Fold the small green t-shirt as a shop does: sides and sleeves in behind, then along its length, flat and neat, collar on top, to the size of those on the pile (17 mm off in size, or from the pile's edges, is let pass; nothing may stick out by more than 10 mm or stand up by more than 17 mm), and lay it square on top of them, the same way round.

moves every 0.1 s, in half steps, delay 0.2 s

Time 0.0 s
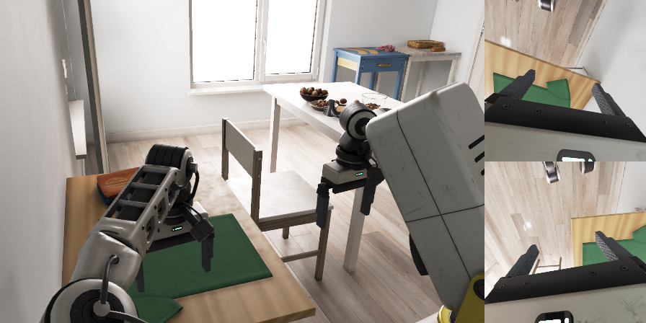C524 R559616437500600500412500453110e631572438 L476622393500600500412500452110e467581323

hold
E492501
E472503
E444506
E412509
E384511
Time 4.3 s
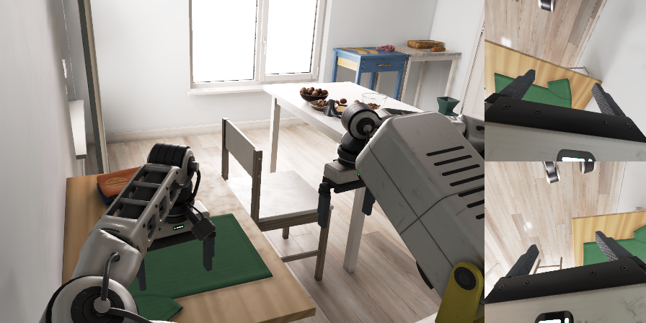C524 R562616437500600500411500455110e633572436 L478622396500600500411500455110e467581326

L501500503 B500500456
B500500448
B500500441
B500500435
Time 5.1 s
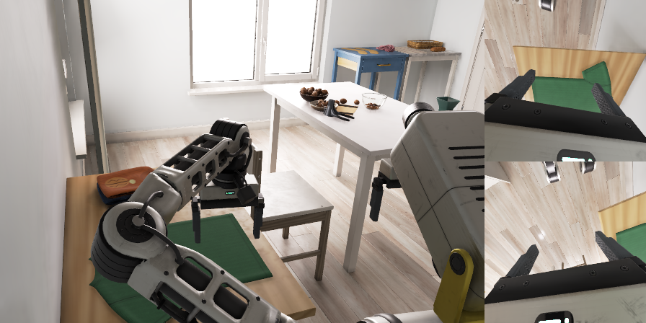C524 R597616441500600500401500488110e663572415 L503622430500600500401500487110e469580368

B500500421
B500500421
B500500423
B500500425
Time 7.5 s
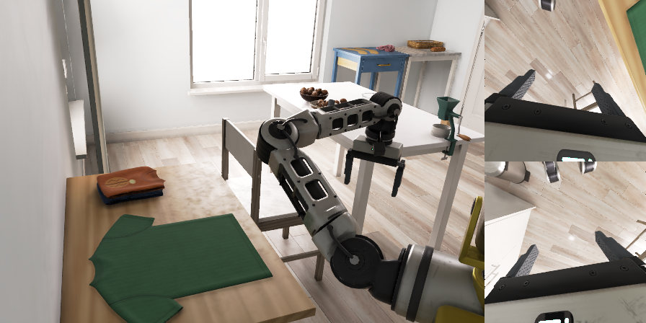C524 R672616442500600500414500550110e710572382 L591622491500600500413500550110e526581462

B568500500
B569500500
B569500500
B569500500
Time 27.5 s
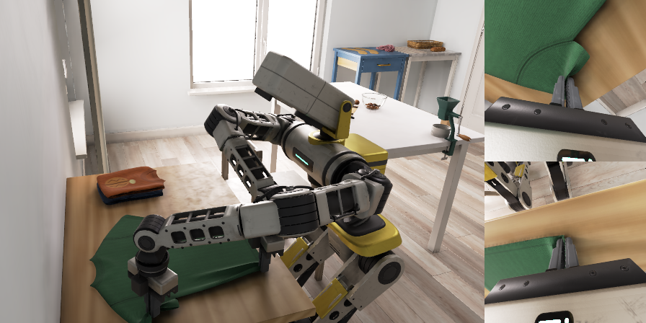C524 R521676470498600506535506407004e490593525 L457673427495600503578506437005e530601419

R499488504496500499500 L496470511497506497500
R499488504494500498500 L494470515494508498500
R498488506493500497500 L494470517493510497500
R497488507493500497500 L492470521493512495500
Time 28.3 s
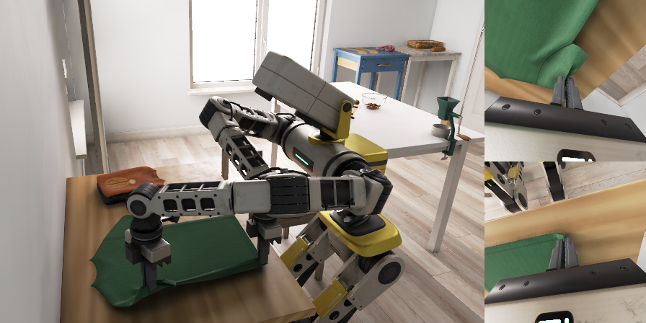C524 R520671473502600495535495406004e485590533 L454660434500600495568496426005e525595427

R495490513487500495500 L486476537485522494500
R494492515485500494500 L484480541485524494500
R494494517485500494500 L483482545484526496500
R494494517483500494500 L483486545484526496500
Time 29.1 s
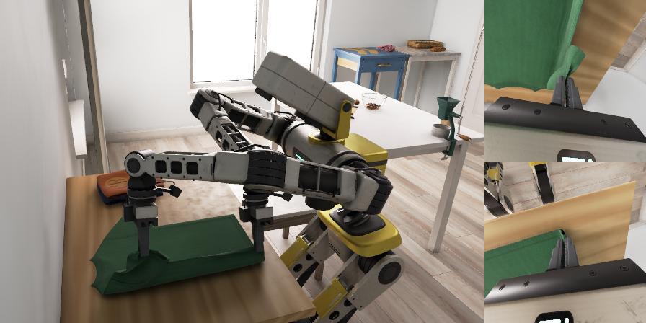C524 R518668480511595472534470411004e476589552 L447652453500596472535474410005e515592446

R494502517483502494500e487506546 L482504547483528500500
R494502517483500494500e489506545 L482508547482528502500
R494504515483500494500 L484514543484526502500
R494504515485500494500 L484518541484526502500
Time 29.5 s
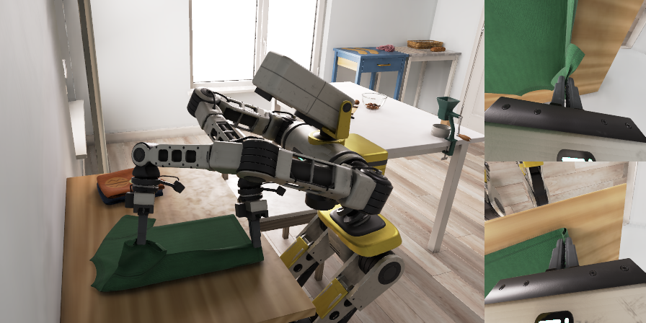C524 R516668483515590460532457415004e473591562 L443653463493591460516461409005e513592457

R494506515485500494500 L485520539486524503500e491520522
R495506513487500495500 L488520536489522502500e491522518
R496508511489500496500 L488524532489520502500e492524516
R496508509489500496500 L489524530490518505500e491524514
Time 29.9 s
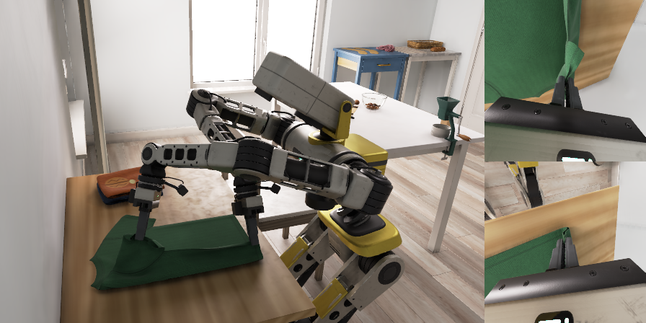C524 R515669487519585450530447421004e471595571 L440657472483586453500452412005e511595463

R496508509489500496500 L490528526490516503500
R499508508491500496500 L491526522492514503500e493522512
R498508506493500497500 L494526517494512504500e492524505
R498508506494500498500 L495526513495510502500e497520503
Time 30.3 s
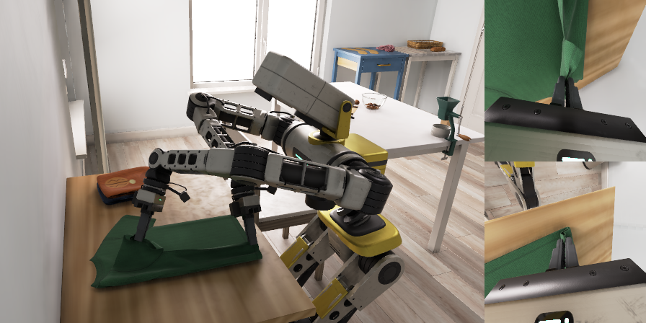C524 R515671489521580444528440425004e470600578 L438663478475582449491445417005e509600466

R499506504 L497516507
hold
hold
hold
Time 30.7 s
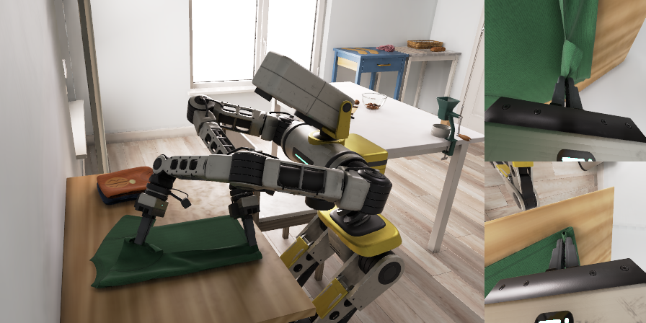C524 R514672489522578442527438427004e469602580 L437667480472581448487443419005e509603467

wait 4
L500502500
R500502500 L499506497
R501504498498500499500 L499512497497502501500
R501506498 L500516496
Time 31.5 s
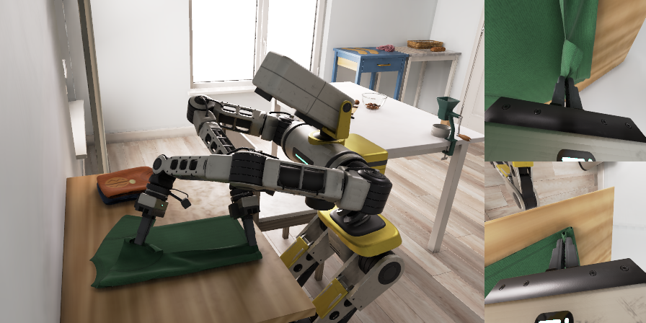C524 R514672489522578442527438427004e469602580 L437667480472581448488443419005e508603467

R501506498498500499500 L500518496500502500500
R501506498498500499500 L498518493500504500500
R501506498498500499500 L498518493
R501506498498500499500 L500516496497502501500
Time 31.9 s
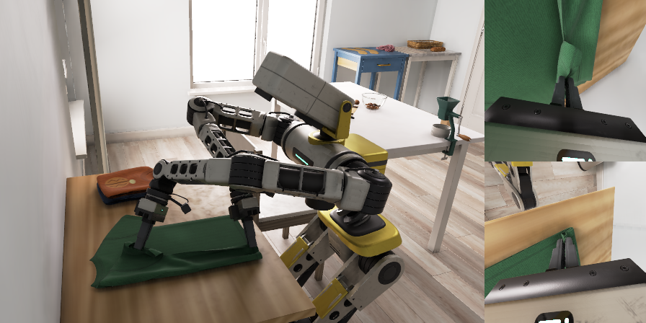C524 R514673489522577441527437428004e469604580 L437671478470580448486442420005e508605466

R501504498 L499512497
R501504498 L499508497
hold
L500502500
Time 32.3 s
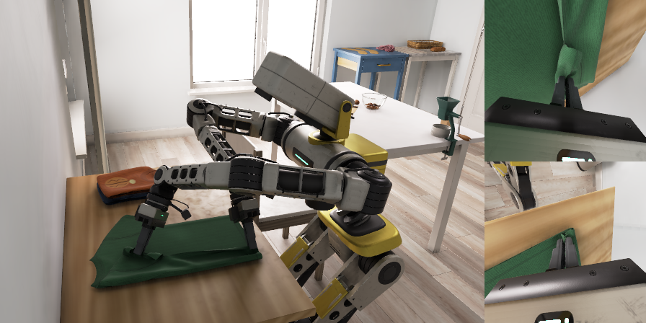C524 R515674489523577440527436428004e469605580 L437674477469579447486441420005e508606466

hold
hold
R500498500 L501496496501498498500
R501496498502500501500 L503490493503496499500
R502494494506500502500 L505480487506492500500
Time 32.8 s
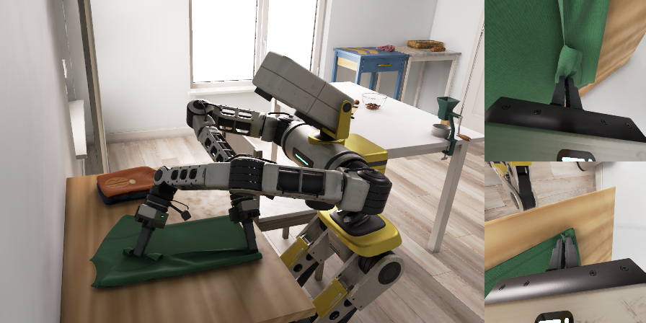C524 R515674489523577440527436428004e469605579 L437674477470579447486441420005e508607466

R504492491507500503500 L509474482507486498500
R502490488509500504500 L510468474510482497500
R503488486511500504500 L514466469512480496500
R506488483513500505500e511464453 L515464461512478496500
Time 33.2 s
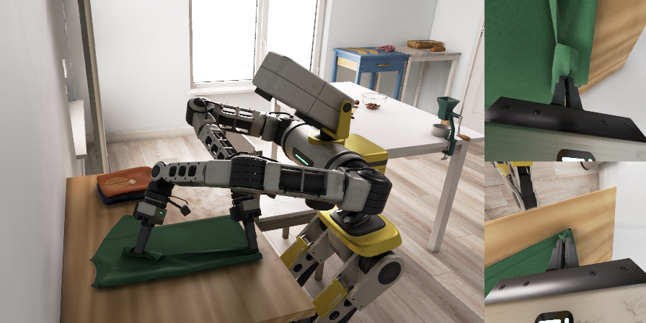C524 R515673487521581445528441425004e469601575 L438668473476583449493446416005e509603462

R507490481513500505500 L516464457512476496500
R510492480513500505500 L518464453515476495500
R508492479513500505500 L520466452515476495500
R506494479513500505500 L521472450512478496500
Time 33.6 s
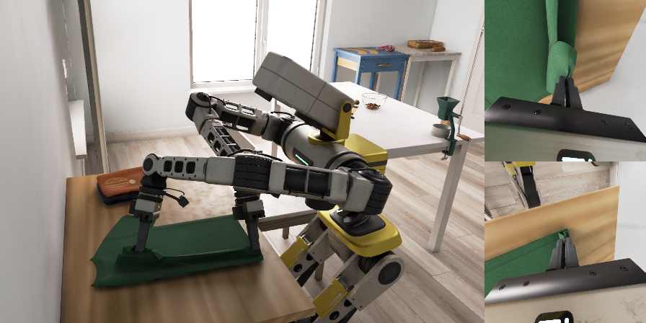C524 R517670483518586453530450419004e472595565 L442660464487588455507455411005e511599454

R508494479513500505500 L518474453511480498500
R507496481511500504500 L516478457510482497500
R506496483509500504500 L514484463508484497500
R505498487506500502500 L510488474505488498500
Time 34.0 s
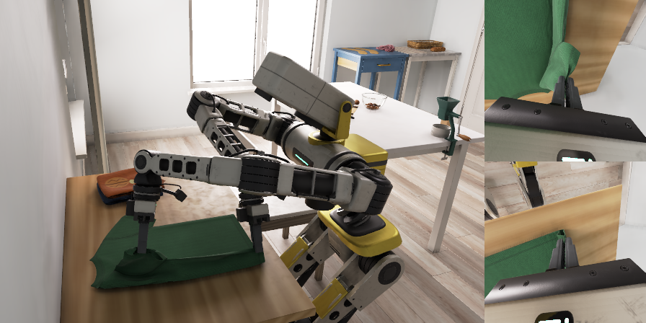C524 R518669478514591462532459414004e474592555 L446654454496592461520463409005e514596446

R503500493504500501500 L507492481503494499500
L502498494
R499500502498500499500 L499502504
R498500506496500499500 L496506511497504501500
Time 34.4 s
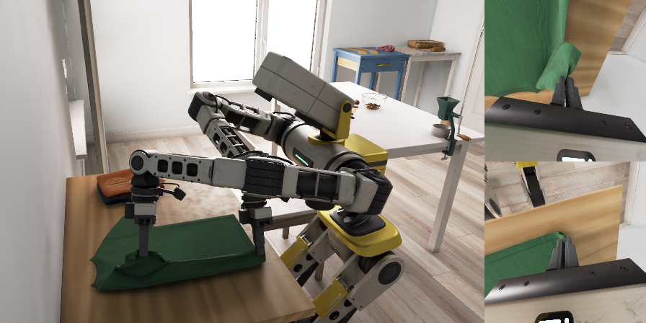C524 R519669476513593465532462413004e476591552 L448653450499593464525465410005e515596443

R496502509494500498500 L494508517496508500500
R496504511494500498500 L491512522493510502500
R495504513493500497500 L490514526491510501500
R495504513491500496500 L489516530491512501500
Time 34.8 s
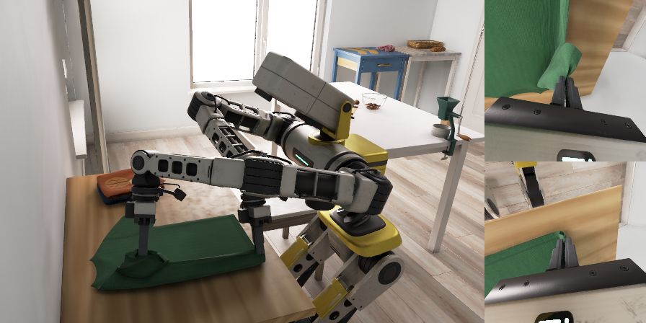C524 R518669478515591461532459415004e474592555 L446654453496592461521463410005e514596446

R495504513491500496500 L488518532490514503500
R494504515491500496500e493504529 L487520534490514503500
R494506515489500496500 L486522536489516502500
R494506515489500496500 L486524537489516502500
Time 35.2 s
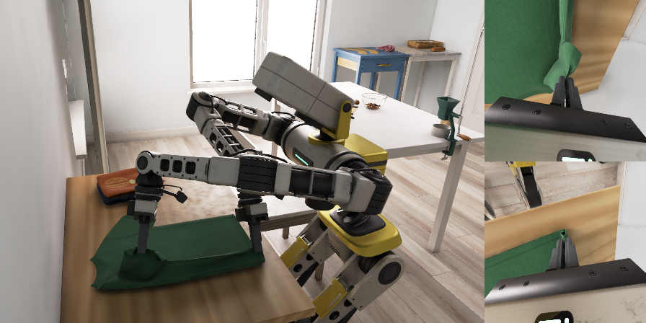C524 R517670481517588455531452418004e472594562 L444658460491589455512456411005e512598451

R494508515489500496500 L486526536490516505500
R494506515489500496500 L486528536490516505500
R494508515489500496500 L486528536489516502500
R495508513489500496500 L487526534489514502500
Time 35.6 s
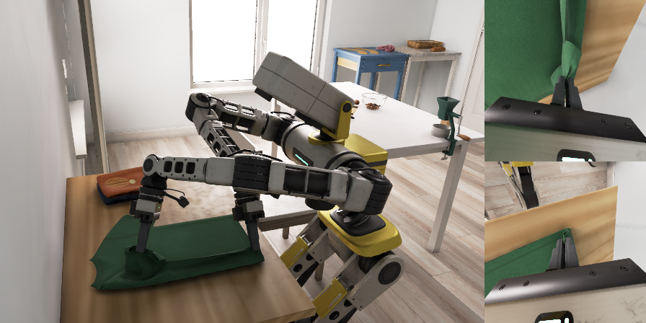C524 R516672484520583447529444423004e470598570 L441664468483584449503449414005e510601458

R496508511491500496500 L488526532490514503500
R496508511491500496500 L489524528492512503500
R498506512491500496500 L491524524493510502500
R496506509493500497500 L491522522493510502500e497522520
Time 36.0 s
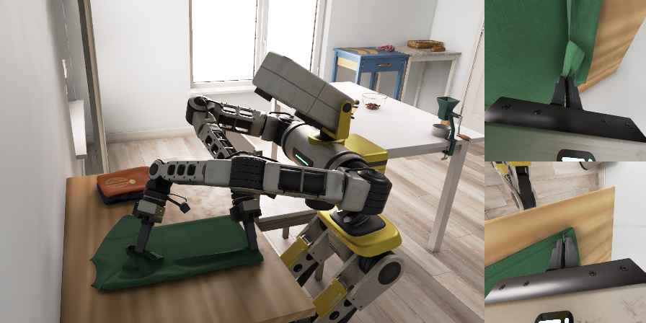C524 R515674487522578441527437427004e469603577 L438670475476580445495442418005e508606466

R498506506494500498500 L493516519493508502500e496526516
R499504504 L496512511496506500500
R499502504498500499500 L497508507
L499504502500502500500
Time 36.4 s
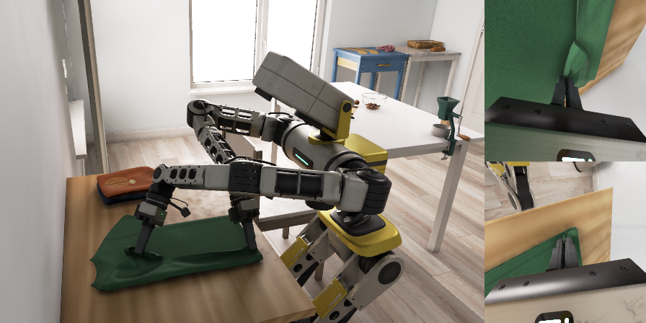C524 R514675489523575438526434430004e469606581 L437674479472577443490439422005e508610469

hold
hold
L498498499
hold
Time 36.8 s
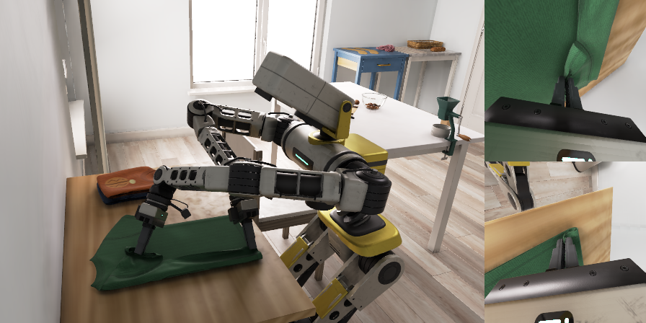C524 R514675489524574438526433430004e469606582 L437674479472577443490439422005e508611469

hold
L500500504
R499500502 L499500508
R499498502 L497500507
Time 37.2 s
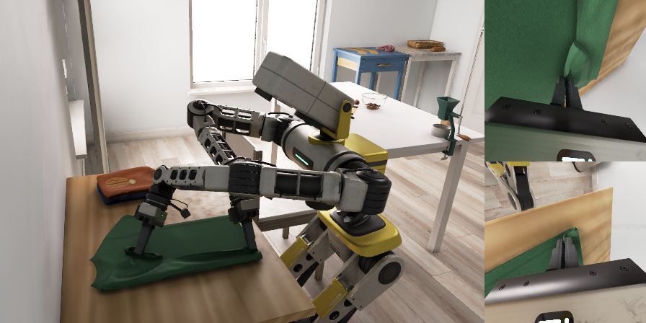C524 R514675489524574438526433430004e469606582 L436674479471577443490439422005e508611470

R500496500500500500510 L496498505500500500505
R501494496500500500506 L498496499
R501496496 L500496496500500500507
R501496496500500500505 L500496494
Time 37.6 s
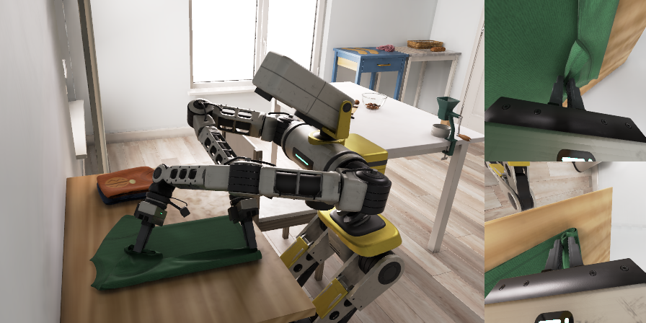C524 R514674489524574438526433430011e469606582 L436673480472577443490439422009e508611471

R502496494500500500512 L500496496500500500506
R502496494 L500494496
R501496496500500500506 L500494496500500500506
R501496498
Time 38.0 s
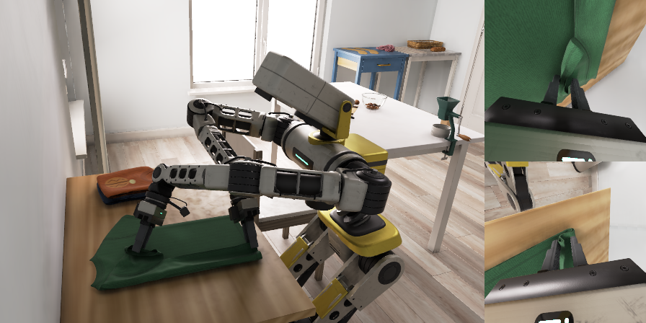C524 R515673488524575438526433430022e469605580 L436672479472577443490439422023e508610470

hold
hold
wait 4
R499502504509500504500e502474484 L500502504509500499500
R497502507519500507500e506454468 L502504511520500499500
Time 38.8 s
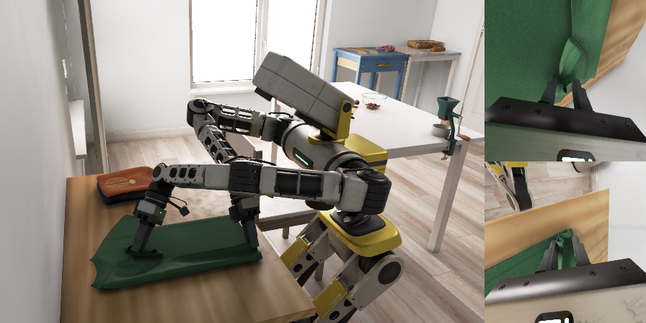C524 R515673488524575438526433430028e469605580 L436672479472577443490439422028e508610470

R496502509524500509500e510452463 L504502512523502500500
R496504511524500509500e512458464 L503502514522502500500
R496502509522500509500 L501502513522500498500
R496502509522500509500 L502502511524500498500
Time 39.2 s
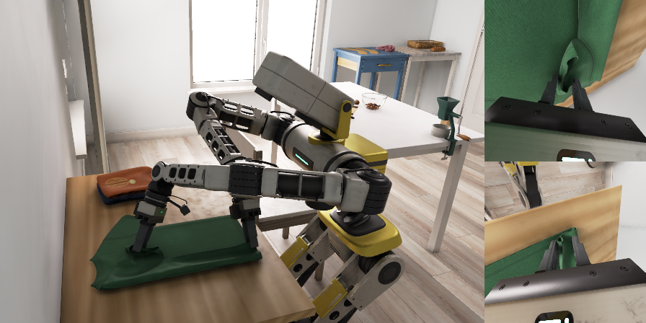C524 R514673490519585451530447421028e471595573 L436673482472585456489451413028e508608464

R496502509524500509500 L504504512524502498500
R496502511522500509500 L503504514522502500500
R494502517519500507500 L504504523517502500500
R491500522513500505500 L504502529513500501500
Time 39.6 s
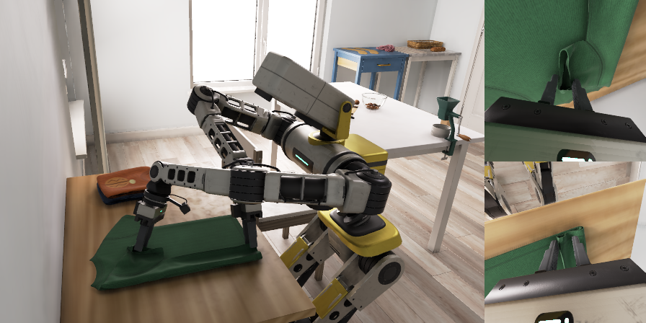C524 R513674492513593466533464413028e473589566 L437673485472592472488467406028e509608458

R490500526511500504500 L503502531510500502500
R489502528511500504500 L505502532508500501500
R490502526509500504500 L505502532508500501500
R490502526509500504500e505486504 L502500533510502502500
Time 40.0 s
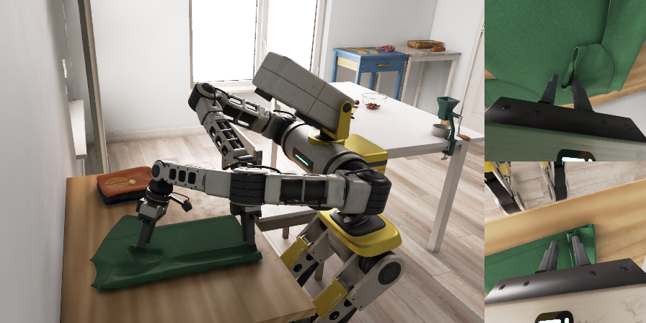C524 R511674497509596475534474410028e474587566 L438674491471594479488475404028e509609458

R491502524511500504500e504488501 L503500531510502502500
R490498526511500504500e504490506 L504498529509500499500
R485484533509500504500e505486526 L506488528507496498500
R481468538507500503503e507480543 L510472525507494498500
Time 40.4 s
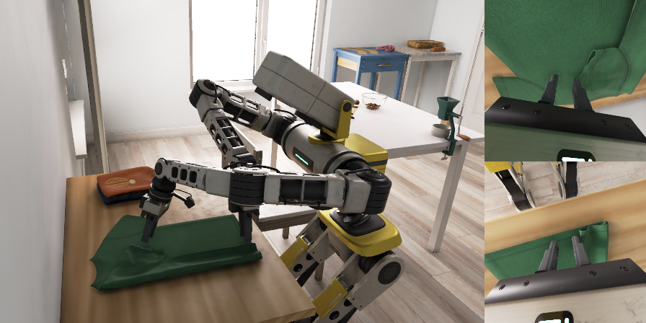C524 R509674503506598483535482408028e475585568 L439674498471595487487482402028e508609459

R479454537506500502500e512478554 L513460518506494496500
R478448535506500502500 L513454511506494496500
R480448529506500502500 L514454508505494498500
R483452523 L514458503503496497500
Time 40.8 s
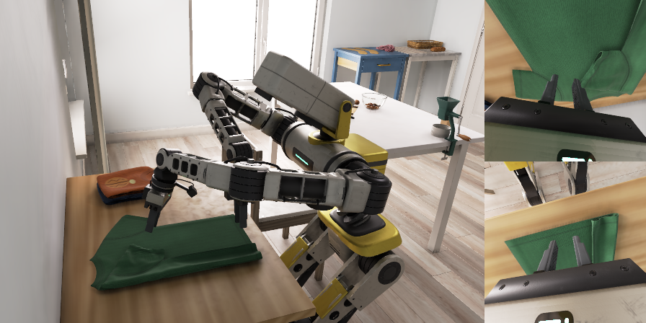C524 R505665511504599488535487407031e477580579 L441666502474596490491487401028e509606460

R487462517504500501500 L510470502503498497500
R491476512 L506482500503498499500
R496490505 L503492499
hold
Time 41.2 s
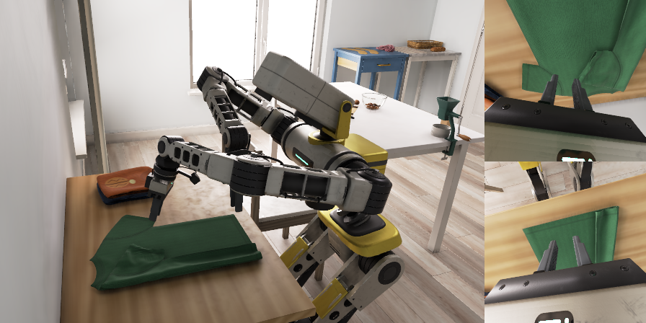C524 R502656515503599490535489407031e479578586 L443659503475596492494490401028e510602458

R500500500
hold
L500500500
R499500508 L501498496
R497498520 L502498490500498500503
R491496535500504500500e510502542 L503496480501496498500
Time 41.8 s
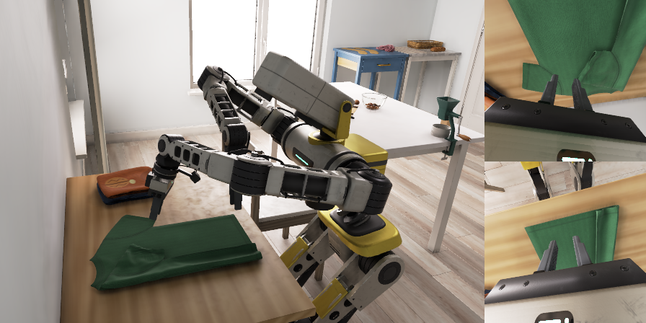C524 R502656516503599490535490407031e480578587 L444659503475596492494490401028e510602458

R488494549e514504559 L506494472
R481494561500506500500e520516576 L513492466501496498500
R473494571502508501500e525526587 L521492463500494496500
R463492574503508499500e530534591 L528492461500494496500
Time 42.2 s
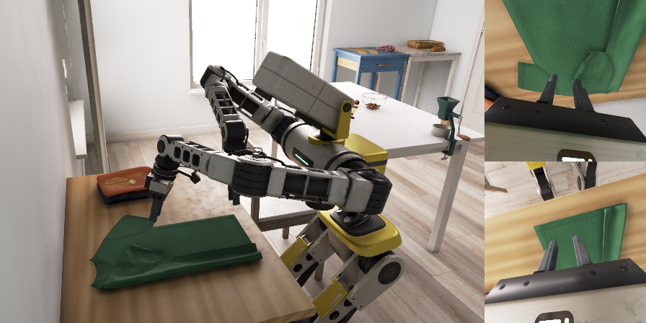C524 R499655525503599490533489406031e483580600 L445657498476597492496490401031e511600453

R453492572503508499500e534538586 L535490464501492496500
R443492566502510501500e534540573 L546492470501492496500
R433492558502512501500e529538558 L555492478502492494500
R422494547502512501500e520530538 L563492487500492494500
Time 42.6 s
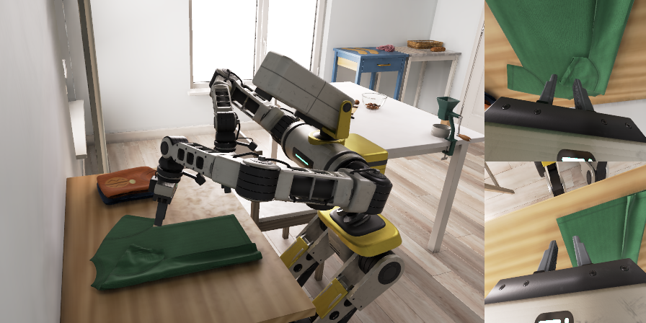C524 R491653540503599490527490404031e490589619 L452655490479597491501491400031e515598443

R416498536502512501500e510518519 L567494498500490494500
R410500523502512501500e496506499 L572498513502490494500
R404502510502512501503e483498483 L576502525503490493500
R402506499502514501500e473492468 L576504537501490492500
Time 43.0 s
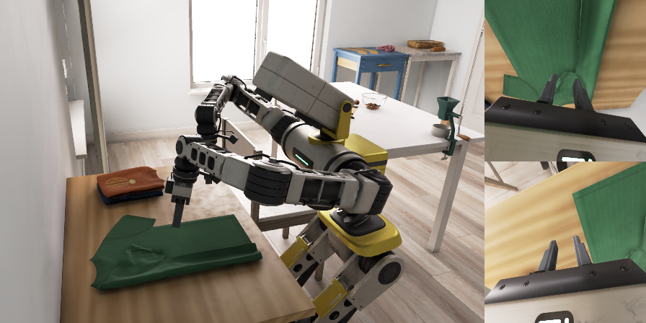C524 R473652550502599490518490402031e492593624 L466654488483598490508492401031e519595436

R404510487501514503500e467490457 L571508549500488494500
R409512476501514503500e462490447 L567512560502488494500
R414516467501514503500e461492440 L562516568503490493500
R421520461502514501500 L553520574503490493500
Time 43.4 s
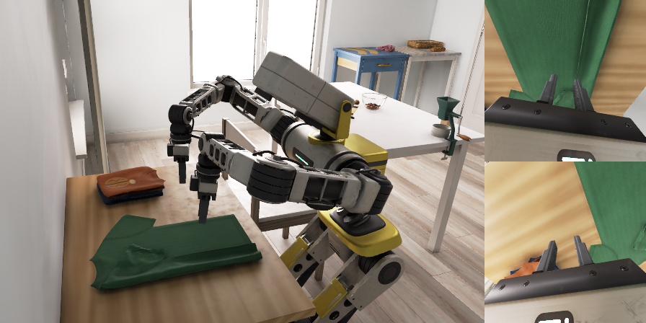C524 R452654549501600491508491401034e485592615 L482655497489599490515492402031e518593439

R428524458500514500500 L544524577502490494500
R439526458499512502500 L535526576502490494500
R449528459501512503500 L527526575502490494500
R457530460501512503500 L520528570502492494500
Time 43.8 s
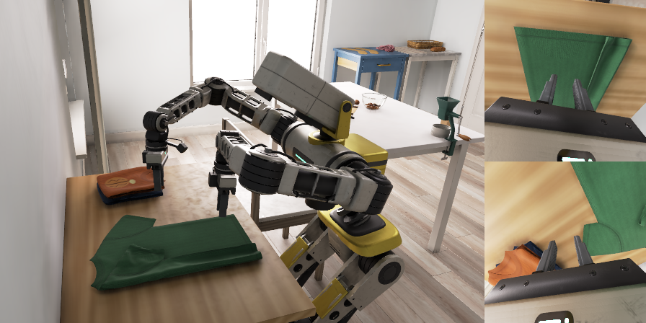C524 R436659541501600492497492400034e477593601 L493660514494599491523493403031e513595451

R467530464499510502500 L514530563502492494500
R475530469499510502500 L508528552501492496500
R481530476500510500500 L503526544501492496500
R487528482500508500500 L500526534503494497500
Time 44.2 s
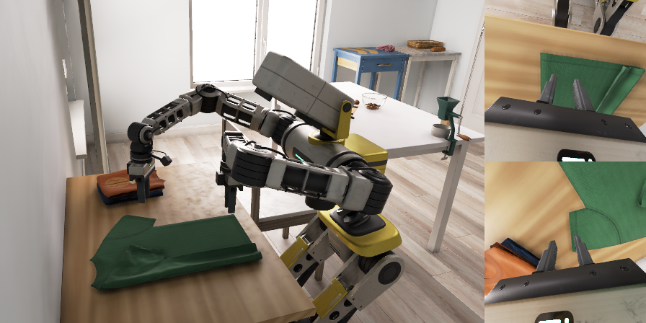C524 R427665533499600493489493401034e472596591 L497666528499600492529493405031e510599464

R492524486499508502500 L498522527503494497500
R495520490499506502500 L499518519
R498518493500504500500e497500486 L499514513501498498500
R498512495502504501500e498500489 L497510507501498498500
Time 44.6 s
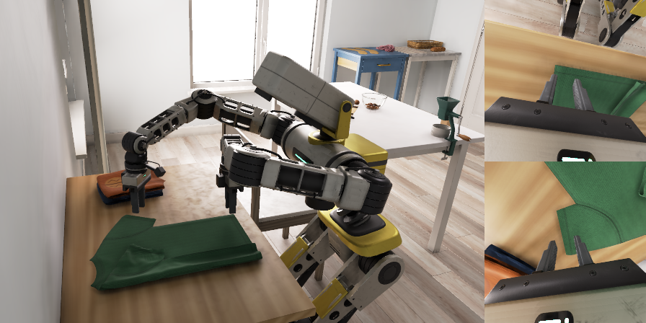C524 R425671530499600493483493402034e471599587 L497671536502600493534493406031e509603470

R499506497e500500496 L499506504500498500500
L499504502
hold
hold
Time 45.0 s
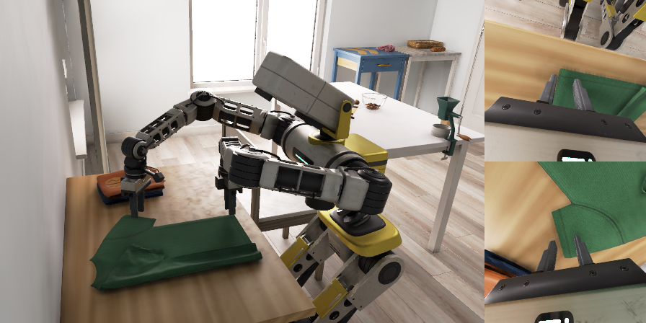C524 R424674529498600494480493402034e471599585 L497673537502600493535493407031e508604471

hold
R500502500 L500502500
R500506500 L500506500
R500512500 L501510503
R500514500 L501514503
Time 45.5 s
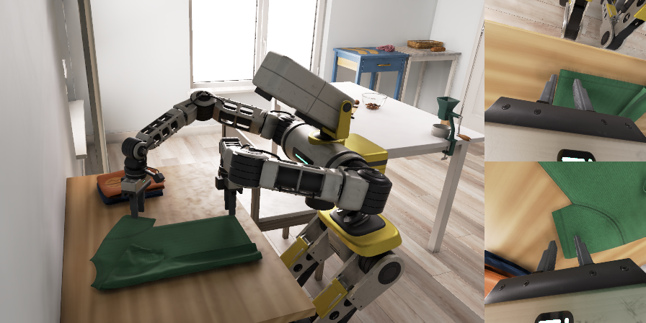C524 R424674529498600493480493402034e471599585 L497674537502600493535493407031e508604471

R500516500 L499516502
R500516500 L499514502
R500512500 L499512502
R500506500 L500508500
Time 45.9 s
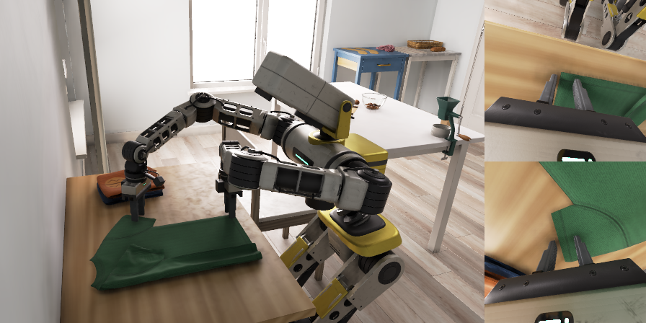C524 R424677529498600493480493402034e470601585 L497677538502600493535493407031e508606472

L500504500
R500502500498500499494 L500502500500500500496
R500502496 L501502496
R498502493500500500493 L503502493500500500491
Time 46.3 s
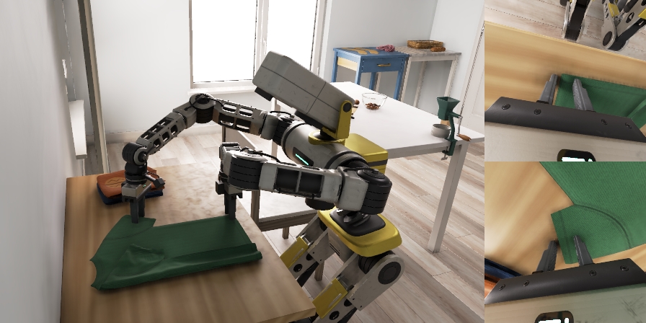C524 R424678529498600493480493402029e470602585 L497678538502600493535493407031e508606472

R497502490 L504502491
R498502493500500500494 L504502491498500499485e501492496
R498502493 L503502493
R500502496500500500495 L502502494500500500493
